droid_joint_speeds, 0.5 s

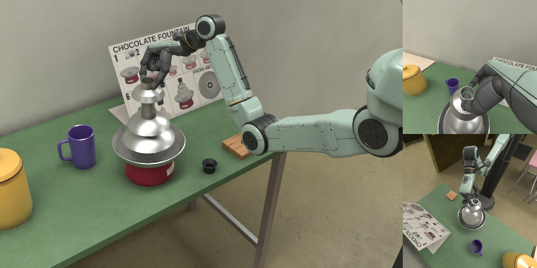R joints 2 50 89 25 -98 21, 791 114 372, 0 50 -87, 100 0 0, 22, tips 19 27 148, 20 83 150, 8 54 76, -14 52 67. Torso joints 741. Camera -256 853 1128, 59 -54 -60, -65 -76 5

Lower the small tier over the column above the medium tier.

[0.00, -0.04, 0.00, 0.00, 0.03, -0.02, 0.94, 0.000, 0.000, 0.000, 0.000, 0.000, 0.000, 0.000, 0.000, 0.000, 0.000, 0.000, 0.000, 0.000]
